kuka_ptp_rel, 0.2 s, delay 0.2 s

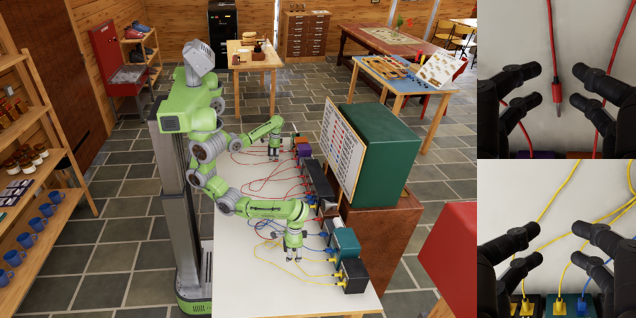R joints 34 -18 62 71 117 151 -7, 400 -413 898, 0 0 -100, 0 100 0, 31, tips 18 -23 147, 18 23 146, -18 23 147, -18 -24 147. L joints 26 -8 49 65 53 -142 -61, 439 379 844, -7 0 -100, -1 100 0, 30, tips 19 23 146, 18 -23 146, -18 -23 147, -18 23 146. Torso joints 728. Base. Camera 170 -1158 1918, 2 82 -57, 100 -5 -3

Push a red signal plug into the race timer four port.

R: GRIP(30.4)
L: PTP_REL {A1 0.00, A2 0.18, A3 -0.51, A4 -0.32, A5 -0.61, A6 0.88, A7 0.46}
L: GRIP(30.3)
